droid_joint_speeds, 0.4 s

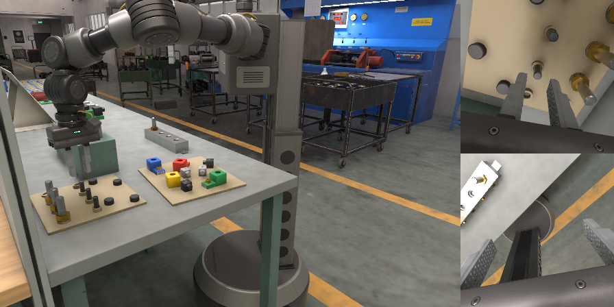R joints 127 34 -85 142 -79 38 -156, 335 -194 1163, 0 0 -100, 0 -100 0, 110. L joints 104 48 -125 79 -68 14 -111, 558 476 930, 0 0 -100, 78 63 0, 27. Torso joints 761. Base. Camera 269 1306 1253, -12 -94 -33, -99 13 0

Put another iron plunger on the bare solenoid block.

[0.00, 0.00, 0.00, 0.00, 0.00, 0.00, -0.01, 0.00, -0.05, -0.01, 0.00, -0.03, 0.04, -0.01, 0.00, 0.76, 0.000, 0.000, 0.000, 0.000]
